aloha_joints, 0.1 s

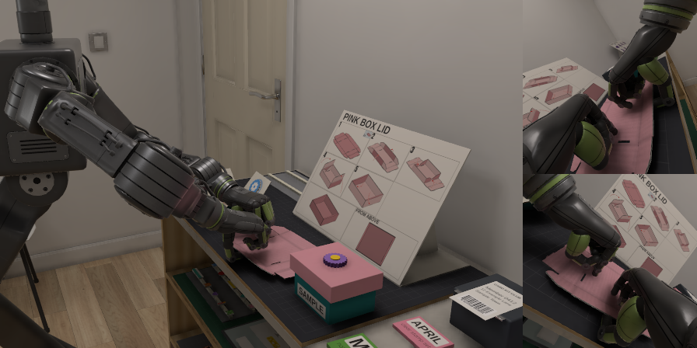R joints 67 58 -111 125 -3 -57 95, 424 -181 816, 23 4 -97, 95 20 24, 19, tips 16 23 107, 17 70 107, 6 43 74, -10 40 66, -21 39 60. L joints 34 17 -65 94 19 -29 26, 464 -119 823, 25 -42 -87, -58 65 -48, 0, tips 21 -44 80, 18 -46 124, 6 -43 75, -10 -40 66, -23 -39 59. Torso joints 433. Base. Camera 168 -1205 1362, 25 91 -32, 96 -26 0
[0.592, 0.301, -1.143, 1.640, 0.324, -0.511, 0.451, 0.00, 0.021, -0.044, 0.080, 0.018, -0.046, 0.124, 0.006, -0.043, 0.075, -0.010, -0.040, 0.066, -0.023, -0.039, 0.059, 1.175, 1.005, -1.946, 2.177, -0.060, -0.991, 1.660, 0.20, 0.016, 0.023, 0.107, 0.017, 0.070, 0.107, 0.006, 0.043, 0.074, -0.010, 0.040, 0.066, -0.021, 0.039, 0.060, 0.433, 0.000, 0.000, 0.000]

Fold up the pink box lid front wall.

[0.589, 0.296, -1.151, 1.614, 0.326, -0.498, 0.445, 0.00, 0.021, -0.045, 0.080, 0.017, -0.046, 0.124, 0.007, -0.043, 0.075, -0.010, -0.040, 0.066, -0.023, -0.039, 0.059, 1.208, 1.000, -1.939, 2.175, 0.003, -0.983, 1.632, 0.18, 0.017, 0.024, 0.106, 0.017, 0.070, 0.108, 0.006, 0.043, 0.074, -0.010, 0.040, 0.065, -0.021, 0.040, 0.060, 0.433, 0.000, 0.000, 0.000]
